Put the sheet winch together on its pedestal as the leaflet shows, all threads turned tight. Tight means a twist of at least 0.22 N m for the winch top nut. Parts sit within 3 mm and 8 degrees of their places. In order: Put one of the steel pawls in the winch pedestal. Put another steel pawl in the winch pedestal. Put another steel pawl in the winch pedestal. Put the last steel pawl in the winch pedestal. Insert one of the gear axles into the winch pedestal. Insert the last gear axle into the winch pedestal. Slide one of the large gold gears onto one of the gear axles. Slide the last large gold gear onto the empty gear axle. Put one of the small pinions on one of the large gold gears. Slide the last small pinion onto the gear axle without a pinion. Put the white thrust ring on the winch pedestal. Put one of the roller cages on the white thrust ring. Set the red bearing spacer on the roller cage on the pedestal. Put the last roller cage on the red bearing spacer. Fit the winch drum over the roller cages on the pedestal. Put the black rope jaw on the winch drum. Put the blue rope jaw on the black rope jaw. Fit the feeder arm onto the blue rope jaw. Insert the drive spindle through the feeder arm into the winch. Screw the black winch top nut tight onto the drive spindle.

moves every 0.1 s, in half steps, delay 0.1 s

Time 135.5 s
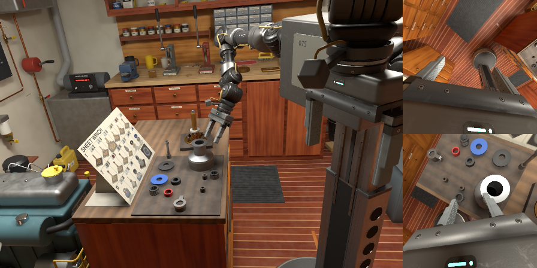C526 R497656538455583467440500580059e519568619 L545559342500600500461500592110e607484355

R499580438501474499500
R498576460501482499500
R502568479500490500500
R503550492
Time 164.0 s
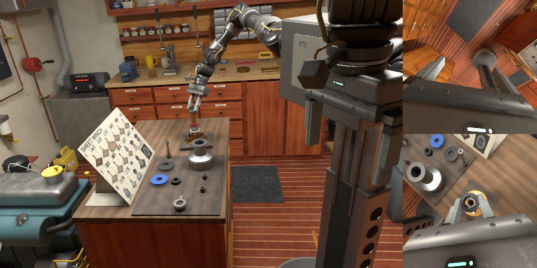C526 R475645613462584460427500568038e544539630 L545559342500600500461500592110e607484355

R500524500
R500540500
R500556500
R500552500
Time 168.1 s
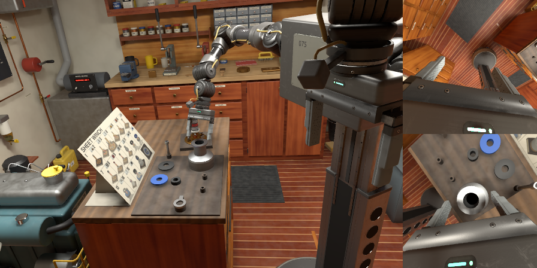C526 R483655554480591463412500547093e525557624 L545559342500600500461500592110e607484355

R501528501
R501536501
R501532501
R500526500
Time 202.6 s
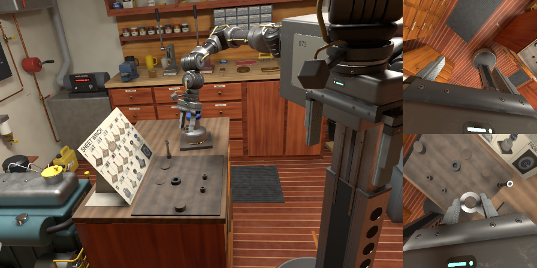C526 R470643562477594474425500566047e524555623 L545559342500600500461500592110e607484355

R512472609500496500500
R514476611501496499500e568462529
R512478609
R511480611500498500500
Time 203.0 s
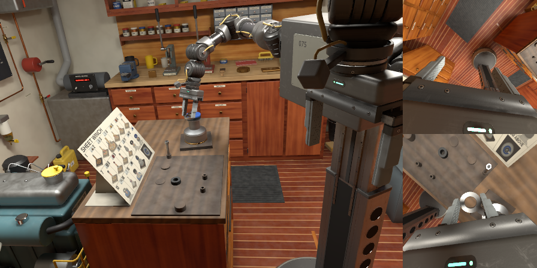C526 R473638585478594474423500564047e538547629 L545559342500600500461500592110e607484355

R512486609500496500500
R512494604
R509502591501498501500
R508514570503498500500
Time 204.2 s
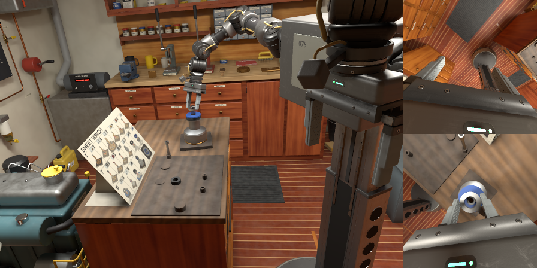C526 R475642613479594473422500562047e544543631 L545559342500600500461500592110e607484355

hold
R499502499
R497506500
R499510499
R500514500
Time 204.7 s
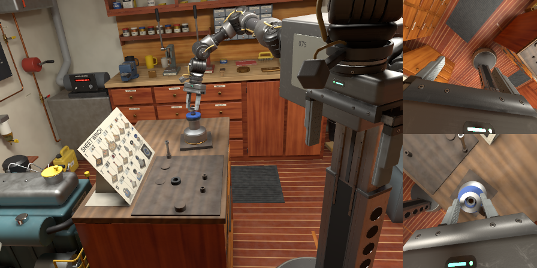C526 R475644613479594473422500562047e543543630 L545559342500600500461500592110e607484355

R500516500
R500516500
R500514500
R501514499
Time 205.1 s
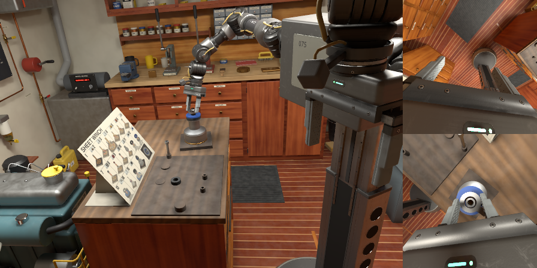C526 R475647613479594473422500562047e541544630 L545559342500600500461500592110e607484355

R501514499
R500514500
hold
R500502500
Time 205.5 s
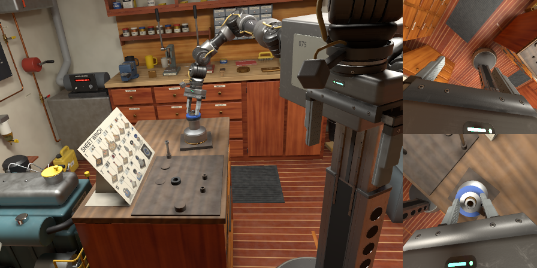C526 R475650613479594473422500562047e540545630 L545559342500600500461500592110e607484355

hold
hold
R500502500500500500510
R500502500500500500508
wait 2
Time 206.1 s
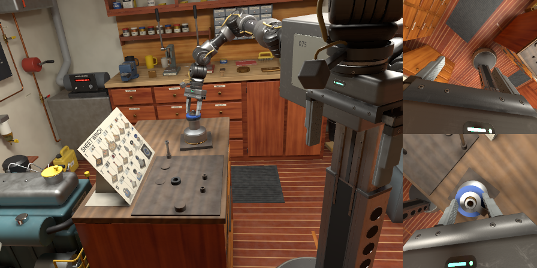C526 R475650613479594473422500562055e540545630 L545559342500600500461500592110e607484355

R499494499
R497482497
R486476485500498500500
R470480465501498499500
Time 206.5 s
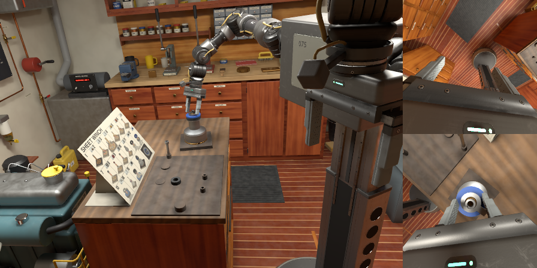C526 R474647612479594473421500562055e541545630 L545559342500600500461500592110e607484355

R449492440503498497500
R434504424504498496500
R426516416503496497482
R425524414503496497500
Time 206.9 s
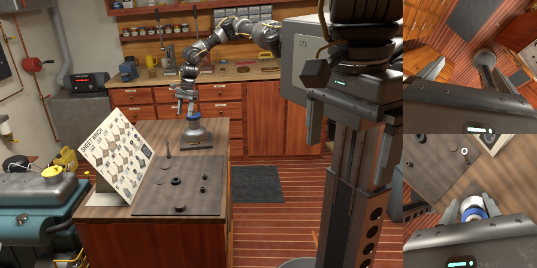C526 R461647597481595475420500560055e529552626 L545559342500600500461500592110e607484355

R428530417503498497500
R432536419504498499500e415550448
R439538429504498499500
R449538443
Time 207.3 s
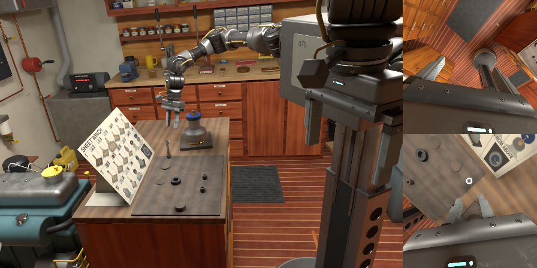C526 R446656579484596477419500559037e512563615 L545559342500600500461500592110e607484355

R464536459501498499500
R481530477
R492520491
hold
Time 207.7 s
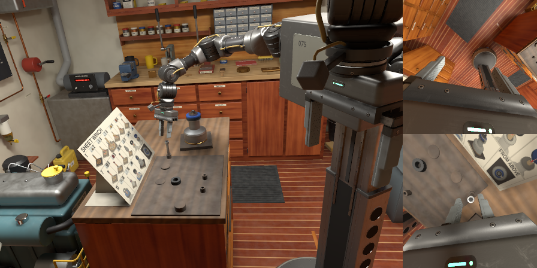C526 R442661574484596477418500558037e506568609 L545560342500600500461500592110e607484355

hold
hold
R501500499
hold
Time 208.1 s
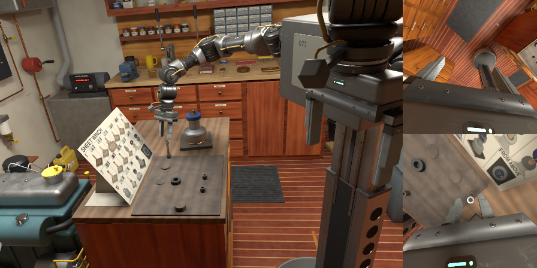C526 R442661574484596477418500558037e506568609 L545559342500600500461500592110e607484355

hold
hold
R501512501
R503524500
R503532500
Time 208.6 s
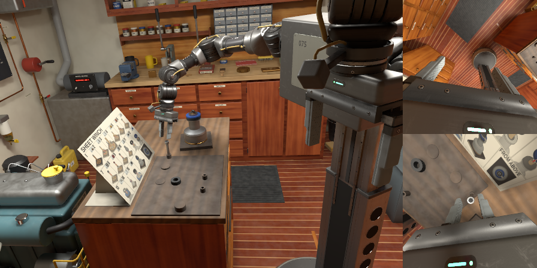C526 R442663574484596477419500558037e505569608 L545559342500600500461500592110e607484355

R500530500
R500524500
R500514500
hold
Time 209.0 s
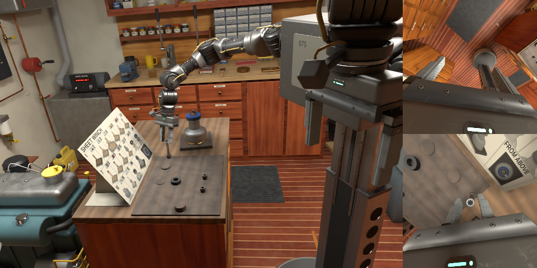C526 R442669574484596477418500558037e505572607 L545559342500600500461500592110e607484355

R500500500
R500500500501500501475
hold
hold
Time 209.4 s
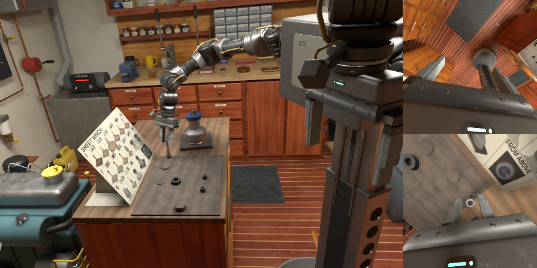C526 R442669574484596478418499558037e505572607 L545559342500600500461500592110e607484355

hold
hold
hold
R500496500500500500492
R500484500
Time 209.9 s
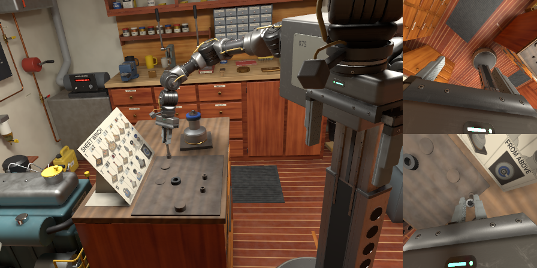C526 R442669574484596478418499558019e505572607 L545559342500600500461500592110e607484355

R501466501
R507452504
R512444510
R526432528500496500500
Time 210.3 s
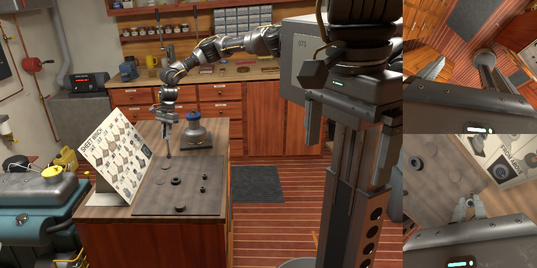C526 R443660575484596478418499558019e507567610 L545559342500600500461500592110e607484355

R540424545499494499500
R548422557499494499500
R553424560500494500500
R556424563500494500500
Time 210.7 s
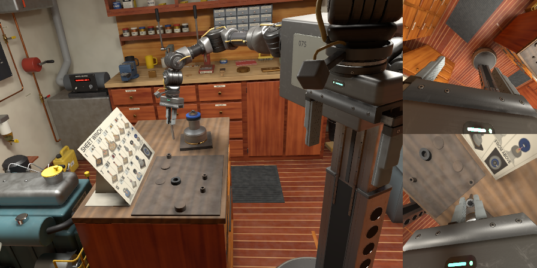C526 R453644586484596477416499554019e519557620 L545559342500600500461500592110e607484355

R556428563
R556432563499494499500
R557436564
R556438565500494500500e564476525
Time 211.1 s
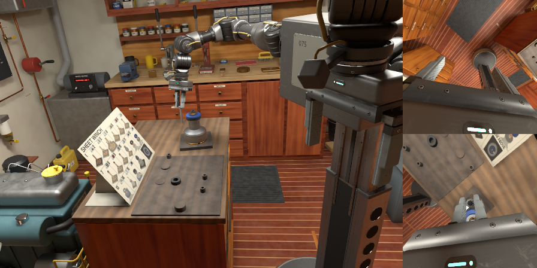C526 R464629600485596476414500551019e533549628 L545559342500600500461500592110e607484355

R553448562500494500500e557482517
R545464551500494500500e548476513
R537480542501496499500e534472507
R522496526
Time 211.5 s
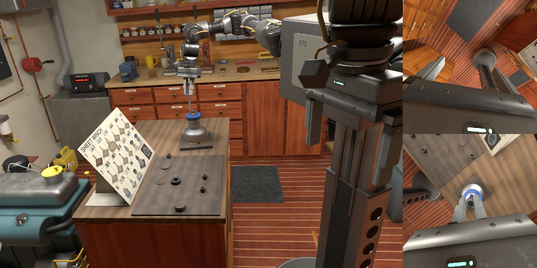C526 R474621612486596476412500548019e544544631 L545559342500600500461500592110e607484355

R510508513500498500500
hold
R501504501
hold
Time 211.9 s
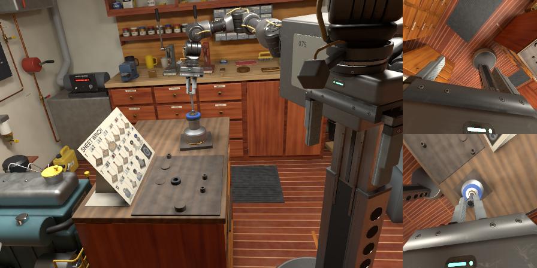C526 R475623613487596476412500547019e545543631 L545559342500600500461500592110e607484355

hold
hold
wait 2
R499500499
R497504497
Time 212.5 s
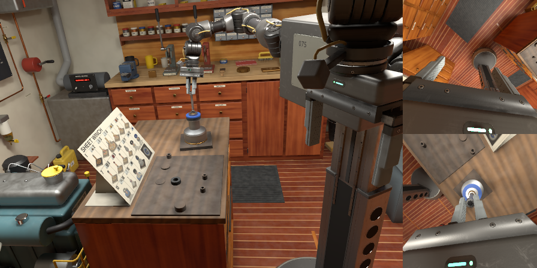C526 R475623613487596476412500547019e545543631 L545559342500600500461500592110e607484355

R499506496
R500508497
R501508499
R501508501
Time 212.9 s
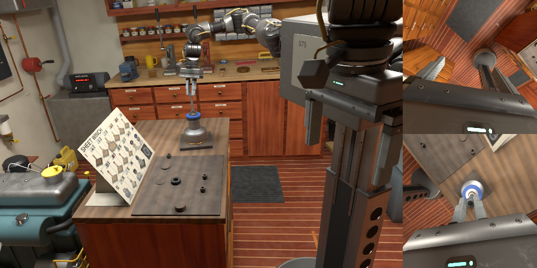C526 R475624613487596476412500547019e544543631 L545559342500600500461500592110e607484355

R500508500
R500508500
R501506499
hold
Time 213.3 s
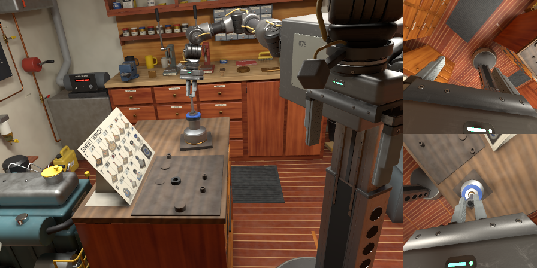C526 R475626613487596476412499547019e544543631 L545559342500600500461500592110e607484355

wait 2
R500502500
R500510500
R500532500
R500554500
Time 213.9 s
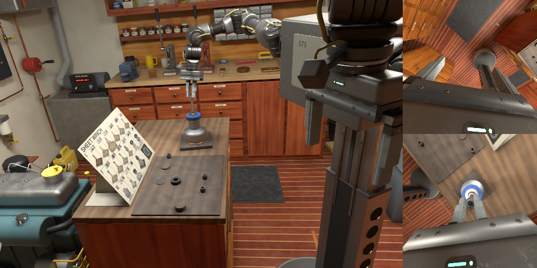C526 R475628613487596476412499547019e543544631 L545559342500600500461500592110e607484355

R500564500
R500562500
R500548500
R501532499
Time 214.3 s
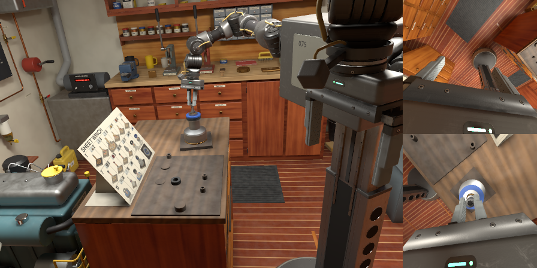C526 R475641613487596476412500547019e540546630 L545559342500600500461500592110e607484355

R501518499
R501510499
hold
R500502500
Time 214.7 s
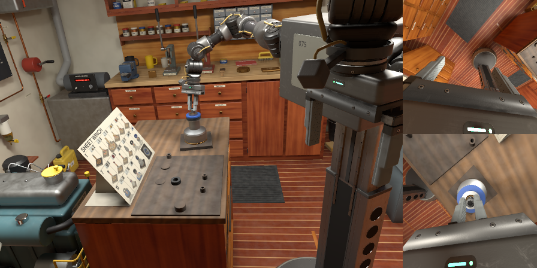C526 R475645613486596476412499547019e539547630 L545559342500600500461500592110e607484355

hold
hold
R500500500
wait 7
R500500500500500500510
R500500500500500500508
hold
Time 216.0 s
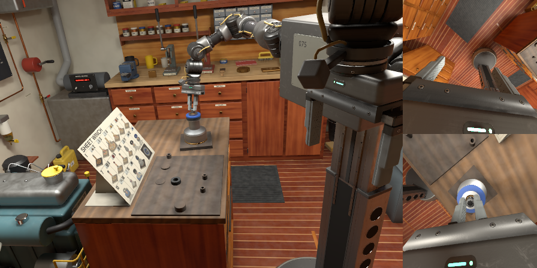C526 R475645613487596476412500547026e539547630 L545559342500600500461500592110e607484355

hold
R500496500
R501484499
R500474494
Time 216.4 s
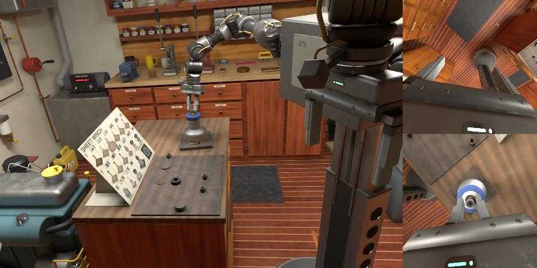C526 R475643613487596476412500547027e540547630 L545559342500600500461500592110e607484355

R496470481501500499500
R491474462503500497500
R485490434507500496500
R480508412509500495534
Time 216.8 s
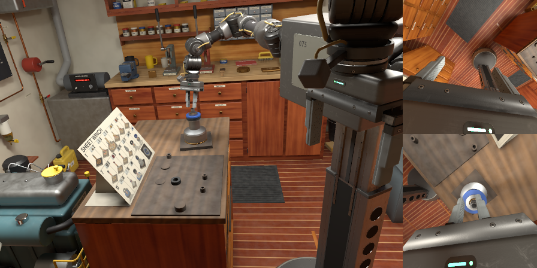C526 R473639603489597479412500547027e538547629 L545559342500600500461500592110e607484355

R476522399509500495500
R476530399507500496500
R478536400507500496500
R479540402507500496500
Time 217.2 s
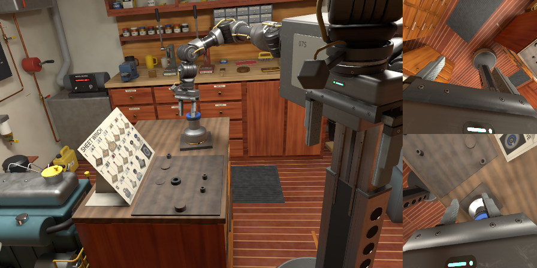C526 R469644584491598484412500547061e524555624 L545559342500600500461500592110e607484355

R478542400507500496500
R477542403506500497500
R477546403506500497500
R479548405507500496500e426546430
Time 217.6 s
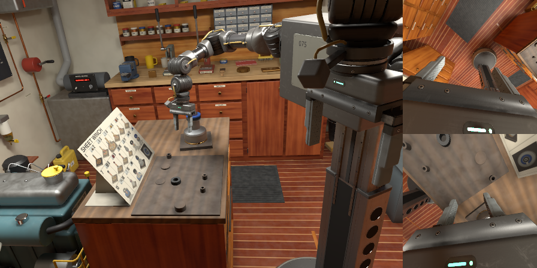C526 R464654563494599489412500547061e509565612 L545559342500600500461500592110e607484355

R479550405507500496500e426544421
R477548406507500496500
R480552406507500496500
R479554407506500497500
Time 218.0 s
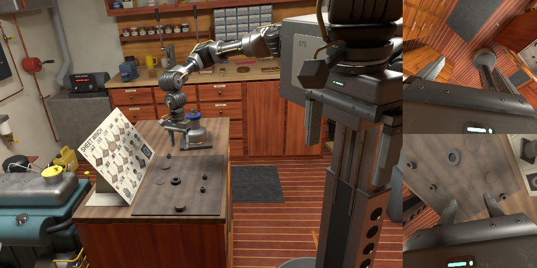C526 R460665543497600494412500547061e494575594 L545559342500600500461500592110e607484355

R480556412506500497500
R483552420506500497500
R485548432507500499500
R489542447504500499500
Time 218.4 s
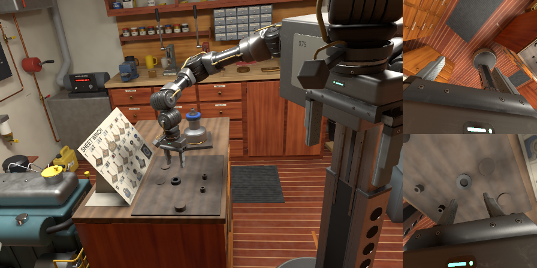C526 R456676526499600499412500547061e486584574 L545559342500600500461500592110e607484355

R494534467503500500500
R496524484
R499512496500500500500
hold
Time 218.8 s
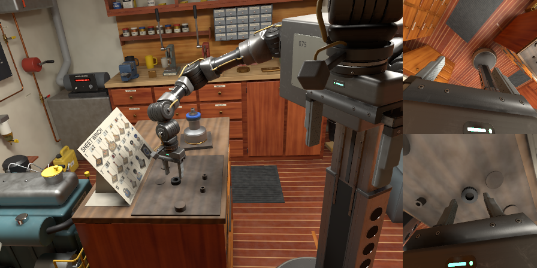C526 R455681521500600500412500547061e485587568 L545559342500600500461500592110e607484355

hold
hold
hold
R503512500
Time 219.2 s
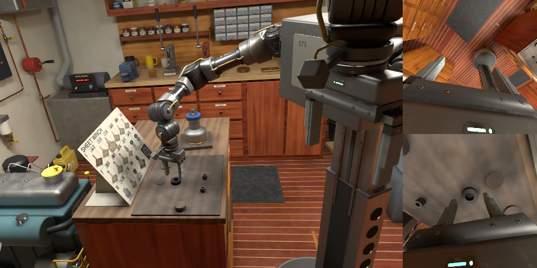C526 R455681521500600500412500547061e485587568 L545559342500600500461500592110e607484355

R504526502
R503532503
R500530503
R501524501
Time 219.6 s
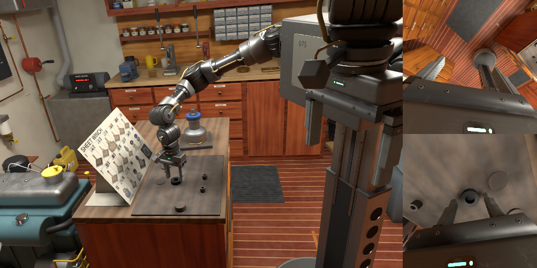C526 R456687521500600500412500547061e486590566 L545559342500600500461500592110e607484355

R501514499
hold
R500502500
R499500501500500500476
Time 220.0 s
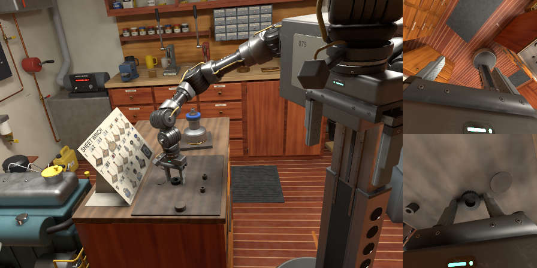C526 R456689521500600500412500547061e486591566 L545559342500600500461500592110e607484355

hold
hold
hold
R501498499
R501484501500500500494
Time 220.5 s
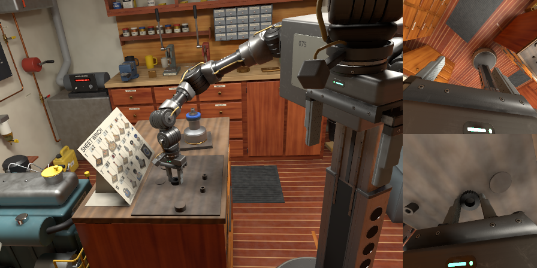C526 R456689521500600500412500547043e486591566 L545559342500600500461500592110e607484355

R503468509
R506446527
R513434551
R518430571
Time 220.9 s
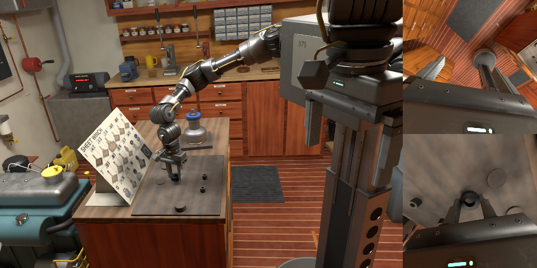C526 R457681525500600500412500547043e486586574 L545560342500600500461500592110e607484355

R519432581e519442581
R521438587e524436581
R521442587e533444579
R521446590
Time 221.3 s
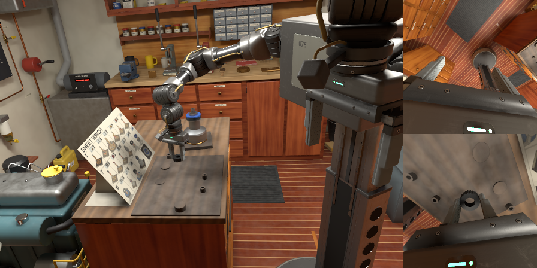C526 R461667542500600500412500547043e492574591 L545559342500600500461500592110e607484355

R521448593
R521450593
R521452593
R523454597
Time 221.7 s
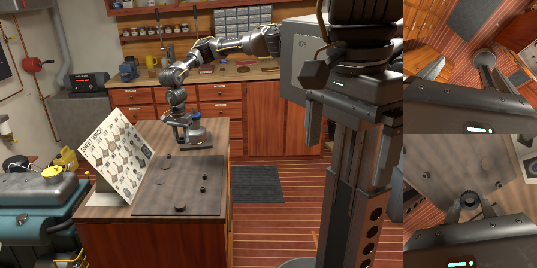C526 R465656562500600500412500547043e502565607 L545559342500600500461500592110e607484355

R524454596
R523456594
R523458594
R521460598
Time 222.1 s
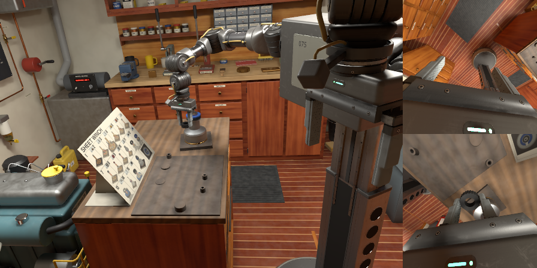C526 R469647582500600500412500547043e516558618 L545559342500600500461500592110e607484355

R521464598
R523468594
R521472590
R519482576
